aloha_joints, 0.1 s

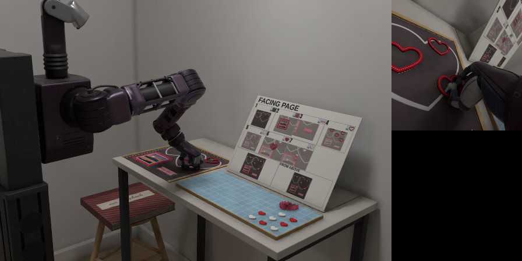R joints 100 9 -132 96 68 -76 141, 519 -61 0, 1 -1 -100, 68 -73 2, 7, tips 15 25 90, 15 52 92, 5 38 54, -8 36 48, -18 35 43. Torso joints 597. Base. Camera -481 -1122 564, 67 69 -27, 72 -69 1
[1.748, 0.153, -2.304, 1.668, 1.182, -1.335, 2.466, 0.09, 0.015, 0.025, 0.090, 0.015, 0.052, 0.092, 0.005, 0.038, 0.054, -0.008, 0.036, 0.048, -0.018, 0.035, 0.043, 0.597, 0.000, 0.000, 0.000]

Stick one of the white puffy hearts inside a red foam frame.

[1.747, 0.153, -2.304, 1.667, 1.182, -1.335, 2.466, 0.16, 0.015, 0.020, 0.091, 0.015, 0.057, 0.092, 0.005, 0.038, 0.054, -0.008, 0.035, 0.049, -0.018, 0.035, 0.043, 0.597, 0.000, 0.000, 0.000]
